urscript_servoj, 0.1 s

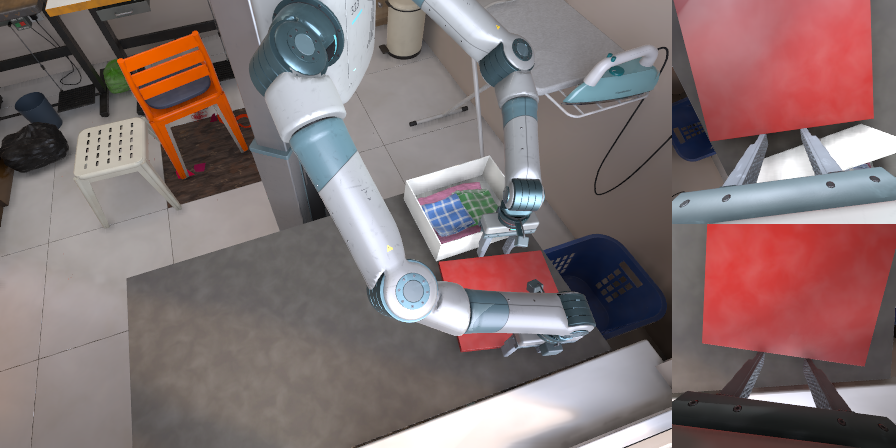R joints 50 38 -67 64 -115 74 87, 658 -384 38, -1 1 -100, 90 43 0, 71. L joints 60 -5 -99 64 64 -72 11, 552 -135 37, 1 -1 -100, -90 -43 0, 61. Torso joints 829. Base. Camera 383 -759 1048, -24 48 -85, 94 34 -7
servoj([0.8773, 0.6707, -1.1683, 1.1161, -2.0133, 1.2913, 1.5239]) # right
rq_move(114) # right
servoj([1.0538, -0.0857, -1.7233, 1.1212, 1.1236, -1.2518, 0.1908]) # left
rq_move(134) # left
set_torso([0.829])
set_base([0.000, 0.000, 0.0000])

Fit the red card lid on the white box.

servoj([0.8751, 0.6687, -1.1660, 1.1137, -2.0051, 1.2900, 1.5198]) # right
servoj([1.0523, -0.0849, -1.7208, 1.1217, 1.1209, -1.2433, 0.1908]) # left
set_base([0.000, 0.000, -0.0002])
